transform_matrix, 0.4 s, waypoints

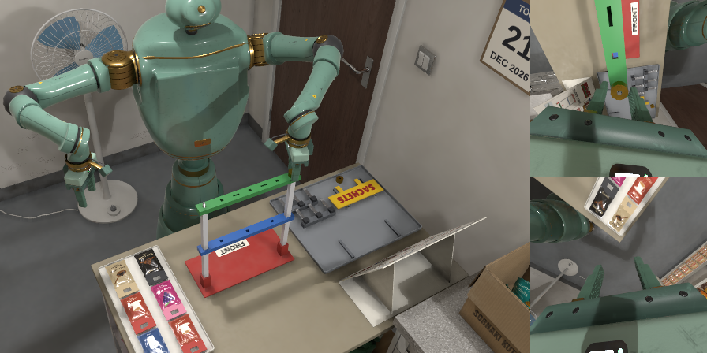R 399 -411 352, 1 0 -100, 87 -49 0, 55. L 521 175 399, 0 1 -100, -98 19 1, 37. Base. Camera 1577 -382 1543, -65 29 -70, 34 94 7
right matrix: 0.495 0.869 0.006 0.399 0.869 -0.495 0.002 -0.411 0.005 0.005 -1.000 0.352; gripper: 0.055
left matrix: -0.188 -0.982 -0.004 0.521 -0.982 0.188 0.006 0.175 -0.005 0.005 -1.000 0.399; gripper: 0.037
base: 0.000 0.000 0.000

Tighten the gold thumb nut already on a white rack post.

right matrix: 0.495 0.869 0.006 0.399 0.869 -0.495 0.002 -0.411 0.005 0.004 -1.000 0.352
left matrix: -0.133 -0.991 0.000 0.521 -0.991 0.133 -0.001 0.175 0.001 0.000 -1.000 0.400; gripper: 0.029
